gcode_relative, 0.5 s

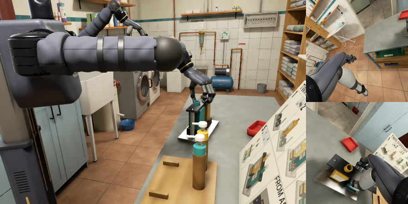R 599 -60 137, -1 -2 -100, 75 -66 1, 37, tips 14 20 124, 21 72 125, 4 73 125, -13 73 122, -28 69 109. L 418 446 346, 0 0 -100, -100 0 0, 96, tips 15 12 123, 21 -106 124, 4 -106 125, -13 -107 122, -28 -104 102. Base. Camera 250 -839 425, 18 93 -32, 98 -21 -5

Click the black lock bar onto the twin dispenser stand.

T1 G91 G1 X0.2 Y0.5 Z-8.7 A0.0 B0.0 C0.0 S21.0
T1 M100 (thumb) 4.0 20.4 -8.6
T1 M100 (index) -1.5 -10.8 -2.9
T1 M100 (middle) -0.2 -4.8 -1.9
T1 M100 (ring) 0.6 -1.7 -1.0
